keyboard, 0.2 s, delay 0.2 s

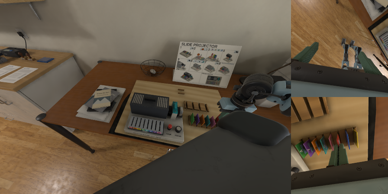R 385 427 253, 2 100 0, 98 -2 -18, 2. L -396 120 60, 0 100 0, 91 0 41, 110. Base. Head -24 47. Camera 521, 0 73 68, 100 0 0

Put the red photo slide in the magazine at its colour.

R> a50 r20 w7 i1 z2
